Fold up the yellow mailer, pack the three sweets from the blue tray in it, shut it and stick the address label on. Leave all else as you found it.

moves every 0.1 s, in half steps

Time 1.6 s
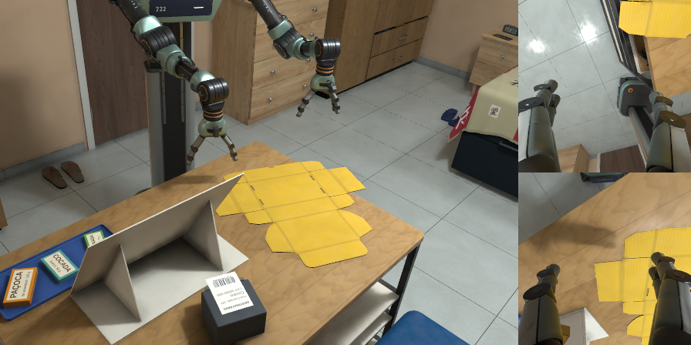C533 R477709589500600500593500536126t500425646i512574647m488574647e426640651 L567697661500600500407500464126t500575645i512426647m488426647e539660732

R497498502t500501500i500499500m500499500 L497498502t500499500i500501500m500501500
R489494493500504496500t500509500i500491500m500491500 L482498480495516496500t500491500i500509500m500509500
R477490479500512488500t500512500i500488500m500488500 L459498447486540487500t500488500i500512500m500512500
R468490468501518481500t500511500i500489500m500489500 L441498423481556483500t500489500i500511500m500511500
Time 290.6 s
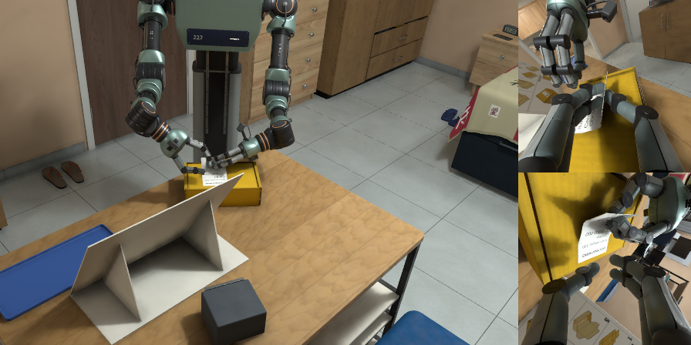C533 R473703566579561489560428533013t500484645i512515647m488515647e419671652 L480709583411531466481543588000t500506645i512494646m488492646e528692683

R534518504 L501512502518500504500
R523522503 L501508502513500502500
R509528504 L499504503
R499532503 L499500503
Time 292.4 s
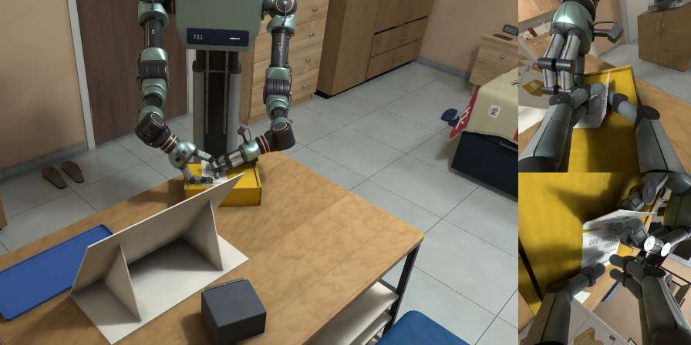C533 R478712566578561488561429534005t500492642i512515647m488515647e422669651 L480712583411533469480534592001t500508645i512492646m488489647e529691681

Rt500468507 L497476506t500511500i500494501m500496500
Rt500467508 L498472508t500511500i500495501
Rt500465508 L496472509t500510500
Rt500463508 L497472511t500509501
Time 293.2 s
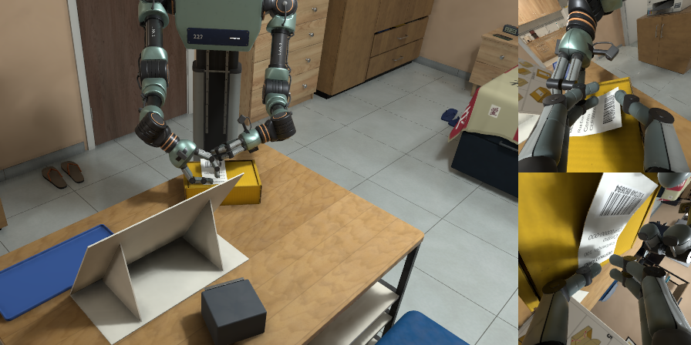C533 R479711566579560487560429536011t500487644i512515647m488515647e422668651 L480702587411532469480534592022t500523645i512484647m488484647e528692683

L498490501t500494500
L499496498
hold
Rt500463505
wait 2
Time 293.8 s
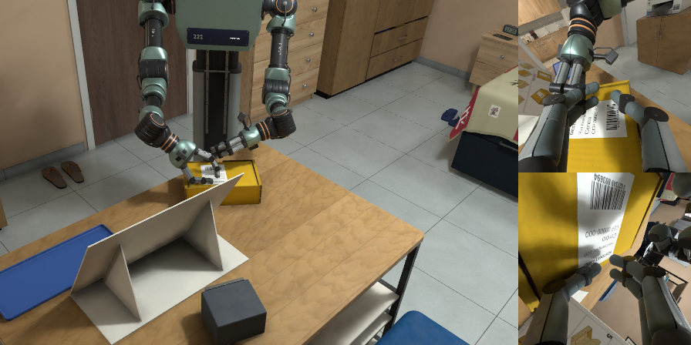C533 R479711566579560487560428536011t500487644i512515647m488515647e422668651 L479701587411532469480534592016t500517645i512484647m488484647e528692683

L500502496
L499504494
L499502494
hold
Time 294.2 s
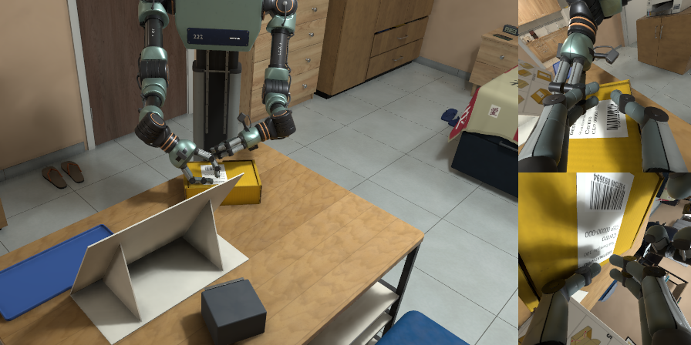C533 R479711566579560487560428536011t500486644i512515647m488515647e422668651 L479701587411532469480534592016t500517645i512484647m488484647e528692683

hold
R496534509t500463505i500501500m500501500 L502498499t500501500i500499500m500499500
R496516509t500453502i500509500m500510500 L514484508t500509500i500490500m500491500
R498494513i500510500 L529468523t500514500i500485500m500486500
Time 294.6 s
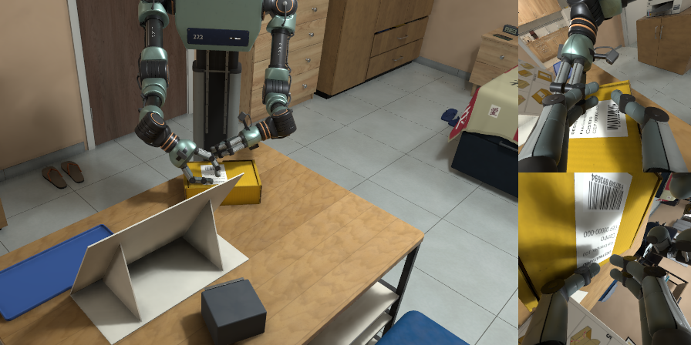C533 R479710566579560488560428535017t500482645i512516647m488516647e422668651 L480700587411532469480534592020t500519645i512483647m488482647e529693684

R501488527511498503500t500457501 L542456538m500487500
R506492543518494504500t500466500m500504500 L550452548
R501506555525496504500t500475499 L555452552
R497520555528498505500t500483499 L557452553
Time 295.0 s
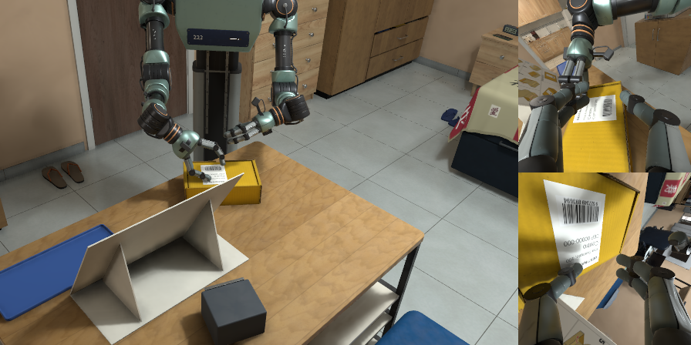C533 R481705571579562494560427532048t500459647i512524647m488524647e424672654 L490691595411532469480534592044t500531645i512470647m488470647e538696690

R497538543521498504500t500489500 L559454552
R500552528514500501500t500492501 L562454552501500502500
R502550520t500492502 L560454549
R503538517t500489503 L556458546
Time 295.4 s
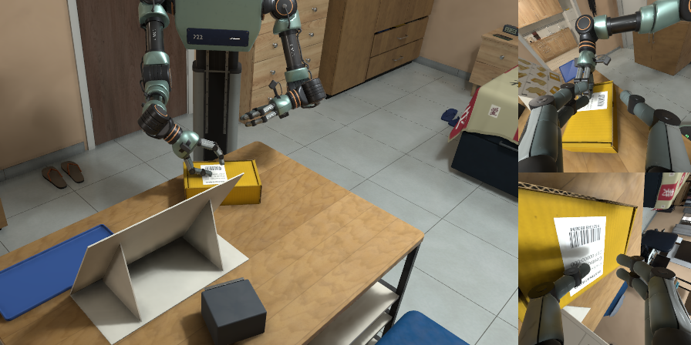C533 R480708576577563500562425525037t500471644i512525647m488525647e424673655 L503681606411532468480534592045t500531645i512469647m488470647e555695698

R503516514509500500500t500485504 L535474529
R505498520512500500500t500485504 L511492507
R500490528517500502500
R494492538522500502500t500489502
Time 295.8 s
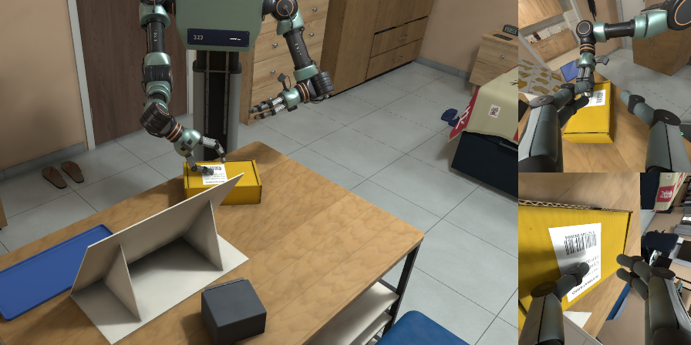C533 R480707579576564504563424520040t500468647i512525647m488525647e424674656 L509677611411532469480533592045t500531645i512469647m488469647e563693701

R490500540520500503500t500493501
R493512536517500502500t500496500
R495526524513500502500t500499500
R496538514507498501500t500499500
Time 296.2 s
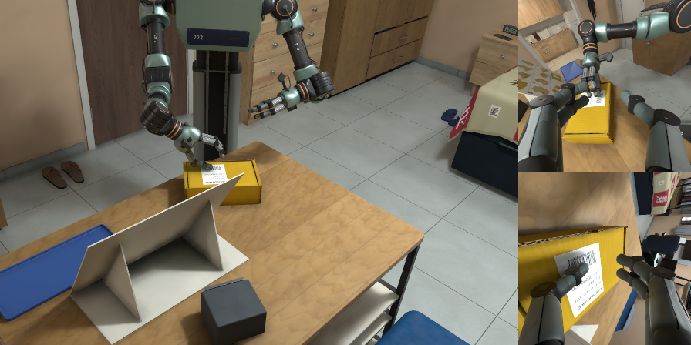C533 R479708585576565511564424511038t500470646i512525647m488525647e424676658 L509676611411532469480533592045t500531645i512469647m488469647e563693701

R497534511t500497501
R500526509504500500500
hold
Rt500487503
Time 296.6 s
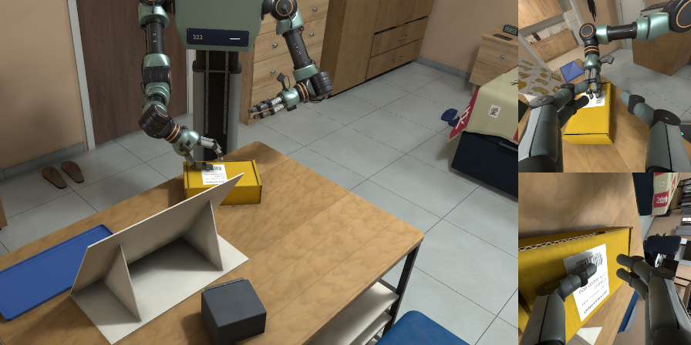C533 R478710585575565511564424511028t500480644i512525647m488525647e424676658 L509676611411532469480533592045t500531645i512469647m488469647e563693701

Rt500485503
Rt500484504
Rt500483504 L502498503
Rt500482504
Rt500481504
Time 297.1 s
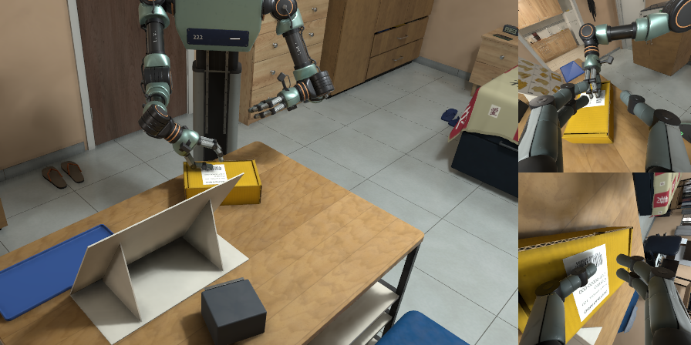C533 R478710586575565511564424511028t500480643i512525647m488525647e424676658 L509676612411532469480533592045t500531645i512469647m488469647e563693701

Rt500480504 L501500502
Rt500479504
Rt500478504
R503504510t500472503i500506500m500506500
